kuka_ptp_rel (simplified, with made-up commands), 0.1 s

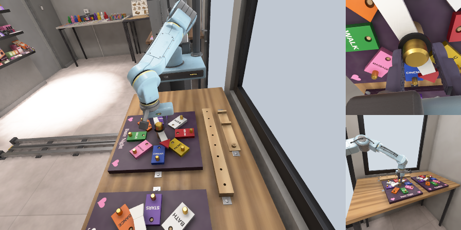R joints -14 66 -45 66 24 77 122, 711 -71 62, 0 0 -100, -8 100 0, 35. Torso joints 511. Base. Camera 1169 35 471, -78 -6 -62, 1 99 -10

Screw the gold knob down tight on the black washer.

GRIP(39.9)
